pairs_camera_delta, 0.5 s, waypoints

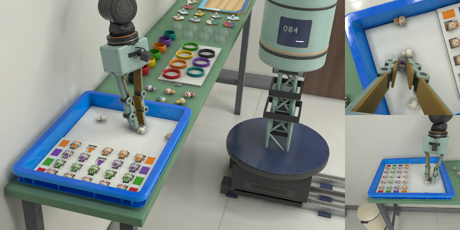R -108 11 1558, 13 91 39, -65 37 -66, 21. Camera 847, 3 -86 -51

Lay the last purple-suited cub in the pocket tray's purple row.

position x=-9 y=-19 z=-36 rotation rx=+0.5 ry=+5.4 rz=+3.7 grip=-3
